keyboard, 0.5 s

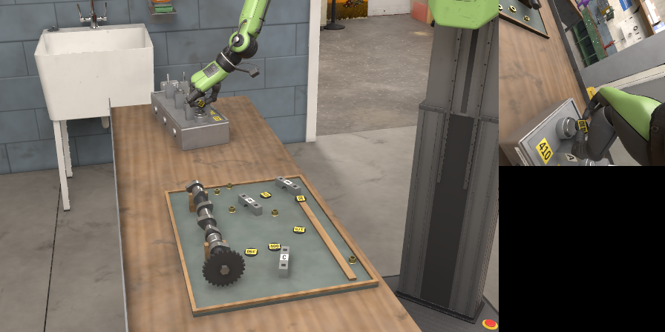R -154 583 1650, -29 89 34, -80 -3 -61, 13, tips 17 27 107, 17 65 108, 7 45 62, -10 43 56. Base. Camera 1562, -1 43 90, 100 1 0

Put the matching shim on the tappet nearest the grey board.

> f7 x13
